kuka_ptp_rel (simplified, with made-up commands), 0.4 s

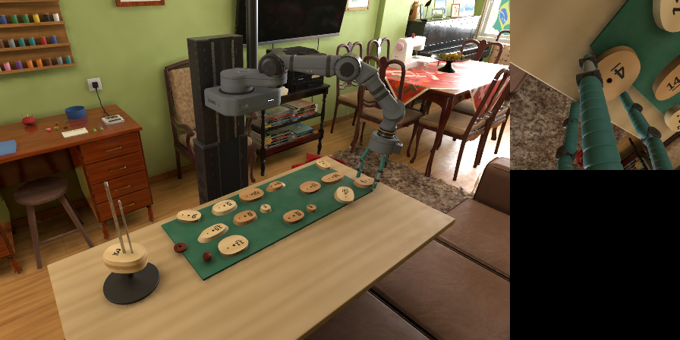R joints -43 10 80 57 -20 58 25, 555 324 817, -7 -12 -99, -8 -99 12, 82. Torso joints 864. Base. Camera 1219 -755 1526, -70 51 -49, 59 81 -1

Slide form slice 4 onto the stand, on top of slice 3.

PTP_REL {A1 -0.14, A2 0.17, A3 -1.67, A4 1.42, A5 -0.07, A6 0.26, A7 -0.13}
GRIP(73.2)
